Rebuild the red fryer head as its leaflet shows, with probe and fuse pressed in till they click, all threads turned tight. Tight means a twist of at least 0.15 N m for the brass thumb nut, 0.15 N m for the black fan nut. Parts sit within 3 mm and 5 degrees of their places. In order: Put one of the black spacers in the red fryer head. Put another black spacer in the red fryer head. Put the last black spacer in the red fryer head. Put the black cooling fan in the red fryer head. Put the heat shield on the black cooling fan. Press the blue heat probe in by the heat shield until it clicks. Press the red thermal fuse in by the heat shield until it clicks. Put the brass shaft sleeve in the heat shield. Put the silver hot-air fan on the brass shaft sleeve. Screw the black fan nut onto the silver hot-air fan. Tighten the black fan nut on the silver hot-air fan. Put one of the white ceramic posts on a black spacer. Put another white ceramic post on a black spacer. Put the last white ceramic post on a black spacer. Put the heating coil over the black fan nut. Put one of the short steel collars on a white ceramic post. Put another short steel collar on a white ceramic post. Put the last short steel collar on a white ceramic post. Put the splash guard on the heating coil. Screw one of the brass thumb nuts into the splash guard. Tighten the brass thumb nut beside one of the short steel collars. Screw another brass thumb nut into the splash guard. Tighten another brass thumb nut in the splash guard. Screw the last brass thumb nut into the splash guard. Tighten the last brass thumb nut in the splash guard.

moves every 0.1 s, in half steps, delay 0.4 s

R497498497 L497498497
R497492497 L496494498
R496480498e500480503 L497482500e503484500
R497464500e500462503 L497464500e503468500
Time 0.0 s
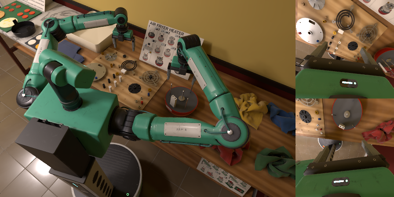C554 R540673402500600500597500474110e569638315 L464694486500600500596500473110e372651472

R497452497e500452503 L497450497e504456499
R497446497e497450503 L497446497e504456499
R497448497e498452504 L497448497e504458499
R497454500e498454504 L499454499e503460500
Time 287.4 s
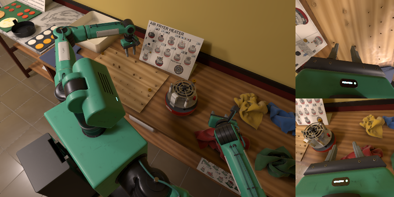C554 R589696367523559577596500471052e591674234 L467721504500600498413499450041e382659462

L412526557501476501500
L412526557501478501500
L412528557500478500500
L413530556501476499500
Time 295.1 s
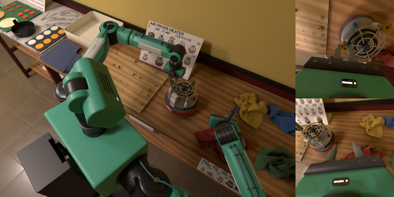C554 R589696367523559577596500471052e591673234 L537708428501600501587499450023e450649463

hold
L493498501
hold
L497498500
hold
L499502499499500501500
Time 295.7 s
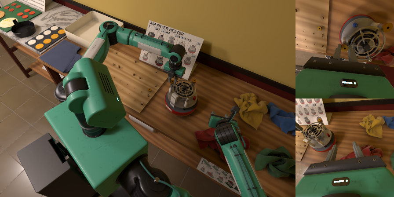C554 R589696367523559577596500471052e591673234 L537708429501600500587499450023e449649463

L497504497
L496508498499500501500
L496508498
L496506498
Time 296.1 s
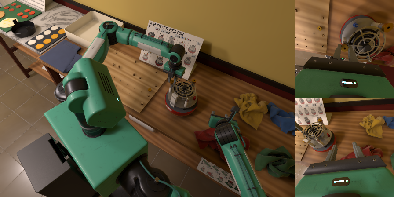C554 R589696367523559577596500471052e591673234 L537709429501600500587499450023e449649463

hold
hold
L497502500500544500500e506496498
L499502499500588500500
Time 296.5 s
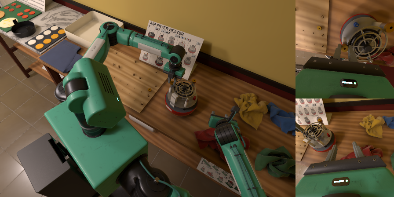C554 R589696367523559577596500471052e591673234 L537710429500600500587500450022e450650463

L500502500500606500500
L500502500500608500500
L499502499500610500500e503510500
L497502500500610500500
L497502500500610500500e504504499
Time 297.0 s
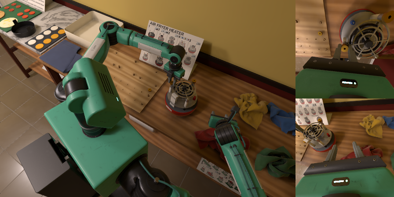C554 R589696367523559577596500471052e591673234 L537710429500600500561500421022e450650463

L497500500500610500500
L499500501500610500500
L499500501500610500500e504506499
L499500501500610500500
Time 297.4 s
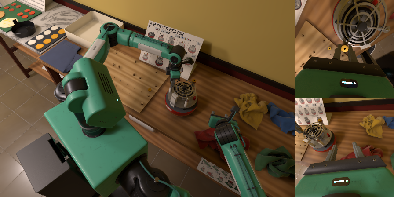C554 R589696367523559577596500471052e591673234 L537710428500600499487499401022e450652463

L499500501500608500500
L499500501500608500500e504506499
L499500501500608500500
L499500501500608500500
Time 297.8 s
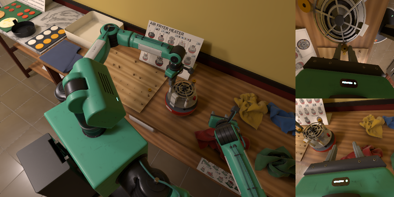C554 R589696367523559577596500471052e591673234 L537710428499600499420499440022e450653463

L499500501500610500500e504504499
L499500501500610500500
L499500501500608500500
L499500501500608500500e504504499
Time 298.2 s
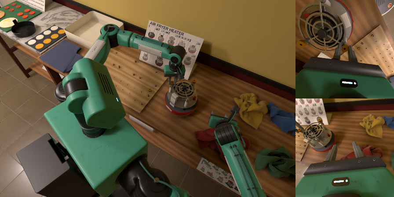C554 R589696367523559577596500471052e591674234 L536710428499600500401499515022e450654463

L499500501501608501500
L499500501501608501500
L500500500500602500500e504506499
L500500500500566500500
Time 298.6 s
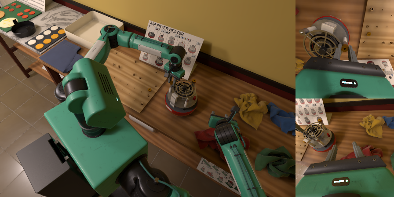C554 R589696367523559577596500471052e591673234 L536710428499600500441500581022e450655463

hold
L500500500501504499500
hold
hold
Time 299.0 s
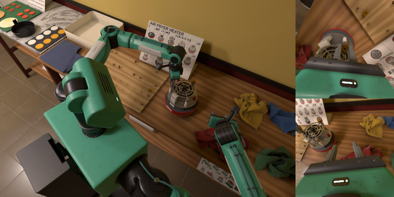C554 R589696367523559577596500471052e591673234 L536710428499600500511500599022e450655463

L500500500501498499510
L500500500501498499509
hold
L497498500500500500500
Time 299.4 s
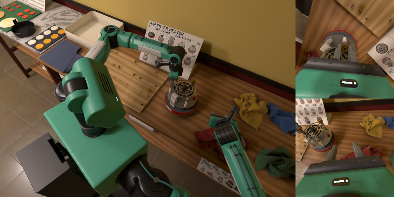C554 R589696367523559577596500471052e591673234 L536710428499600500516500599022e450655463

L494496500500492500500
L497498500500454500500
L497498500500412500500e506496498
L497498500500390500500
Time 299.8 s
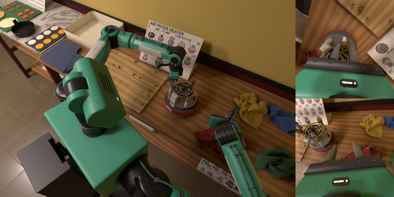C554 R589696367523559577596500471052e591673234 L537711429500600501516499599031e450655463

L497496500501386499500
L497498500501386499500e500496500
L497500500499388499500
L497498500499386499500e500498500
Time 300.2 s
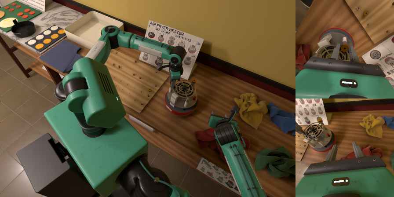C554 R589696367523559577596500471052e591674234 L537711429499600500474499596031e451655463

L497500500500386500500
L497498500500386500500e506494498
L497498500500386500500
L497498500500386500500
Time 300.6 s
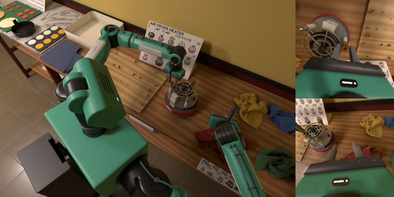C554 R589696367523559577596500471052e591673234 L537710429499600500411500546031e450654463

L497498500500388500500e501492499
L497498500500386500500
L499496499501386499500
L499498499500386500500e500496500
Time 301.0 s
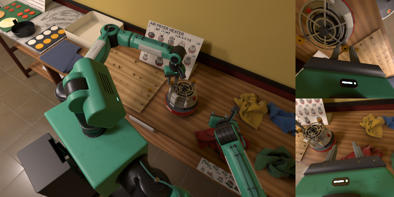C554 R589696367523559577596500471052e591673234 L537710429499600499406499465031e450654463

L497498500499386499500
L497498500499386499500
L497500500500388500500e501492499
L497498500500388500500
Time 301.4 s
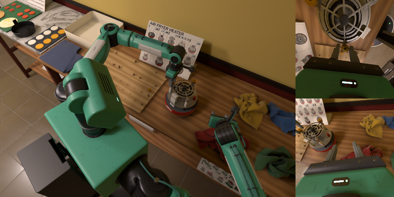C554 R589696367523559577596500471052e591673234 L537710428500600500462500407031e450652463

L497498500500386500500
L497498500500386500500
L497498500500386500500e501490499
L497498500501386499500
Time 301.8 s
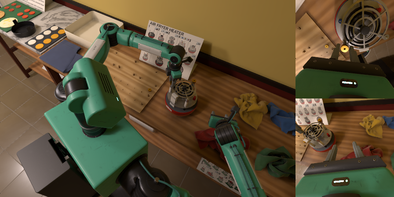C554 R589696367523559577596500471052e591673234 L537710429500600499542499409031e450650463

L497498500500386497500
L496498498499386499500e501494499
L497498500500386500500
L497498500500386500500
